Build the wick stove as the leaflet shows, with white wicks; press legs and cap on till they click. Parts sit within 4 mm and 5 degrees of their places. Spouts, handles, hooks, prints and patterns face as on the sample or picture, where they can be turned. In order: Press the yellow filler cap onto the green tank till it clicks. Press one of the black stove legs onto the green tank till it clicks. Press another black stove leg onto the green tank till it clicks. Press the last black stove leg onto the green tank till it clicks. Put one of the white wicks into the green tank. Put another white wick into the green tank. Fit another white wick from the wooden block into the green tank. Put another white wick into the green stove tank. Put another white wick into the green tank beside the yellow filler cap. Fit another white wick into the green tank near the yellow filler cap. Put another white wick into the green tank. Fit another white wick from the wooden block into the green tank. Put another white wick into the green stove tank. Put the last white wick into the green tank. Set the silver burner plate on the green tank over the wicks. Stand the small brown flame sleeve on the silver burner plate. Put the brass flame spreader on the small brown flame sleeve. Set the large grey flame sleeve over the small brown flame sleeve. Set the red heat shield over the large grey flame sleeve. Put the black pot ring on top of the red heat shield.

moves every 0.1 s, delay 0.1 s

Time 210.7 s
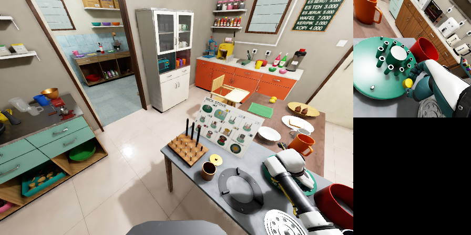C540 R644661312501600499597499474034t515522624i524571625m506572625r490540564l479539559e602615239 E499539

hold
hold
Rt500506500i500494500m500495500
R499499500501500501500t500512500i500488500m500488500
Ri500488500
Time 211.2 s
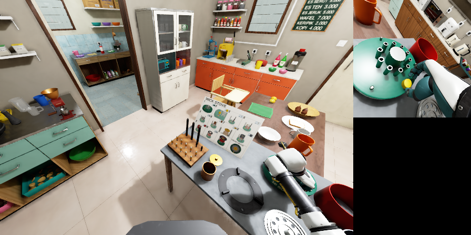C540 R644660311501600499597499474029t515525624i524568625m506569625r490540566l479539559e602615239 E499539

Rt500501500i500499500m500499500
Rt501505499i499497499m500498499r500500499l500500499
Rt500500499i500498500m500499500r500501500l500499500
R500503501t500505499i500495499m500496499r500500499l500500499
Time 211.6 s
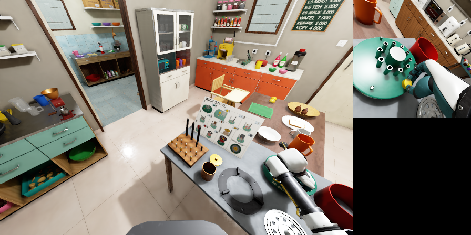C540 R644660311500600500596500474014t515533624i523561625m506562625r490540566l479539559e603614238 E499539

R500508502t500507498i499495499m500495499r500500497l500500498
R500512502t501509497i499495498m500496498r500500497l501500497
R500516501t501505499i499498500m500500501r500500497l501501497
R501519500i500498499r500500497
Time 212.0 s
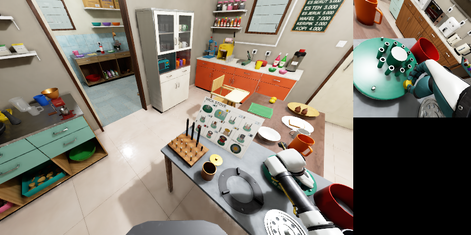C540 R646661313501600500597499474007t513535623i523558625m506556622r490540563l479539557e603615240 E499539

R501523499l500501498
Rr500501498
R501521498
R501512498
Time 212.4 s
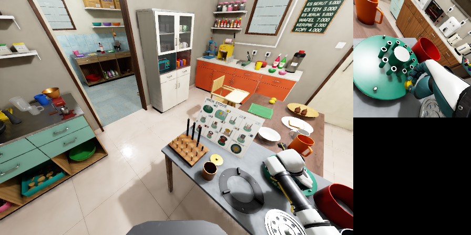C539 R647662314500600500597500474006t509534623i523556624m506554622r490541560l479540555e603616242 E499539

R501503497
R500496497
R498491495
R497490497t503504499
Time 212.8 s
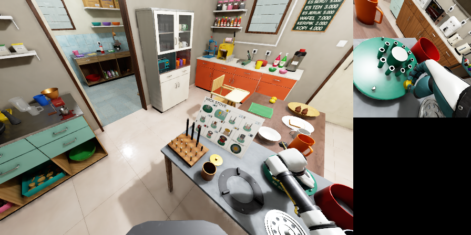C540 R645661312499600500597501474007t513535623i524557625m506556623r490541560l479540554e602615239 E499539

R497492498t502504499i499498500m500499500
Rt501503499i500498500r500501499l500500499
Rt500498502i500502501m500500501r500499506l500499505
Rt500498501i500502500m500501500r500499506
